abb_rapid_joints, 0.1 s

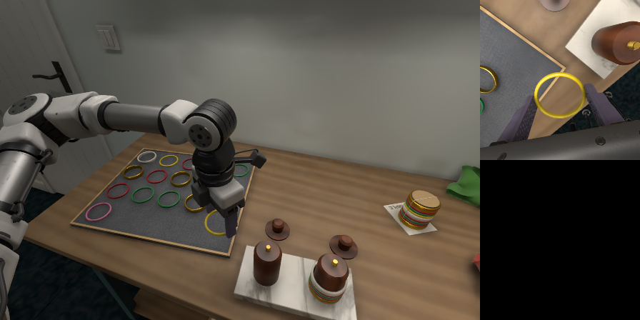R joints -36 102 76 125 73 95 -58, 572 -177 140, 0 1 -100, -55 -83 -1, 67. Torso joints 582. Base. Camera 285 -335 538, 75 29 -60, 34 -94 -2
MoveAbsJ [-36.2,101.6,75.9,125.0,72.6,95.0,-57.5], vmax, fine, tool0;
g_MoveTo 67.5;
Set_torso [582.2];
Set_base [0.0,0.0,0.0];

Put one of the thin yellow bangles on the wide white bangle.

MoveAbsJ [-25.1,103.9,77.9,118.6,72.3,93.8,-62.1], vmax, fine, tool0;
g_MoveTo 60.7;
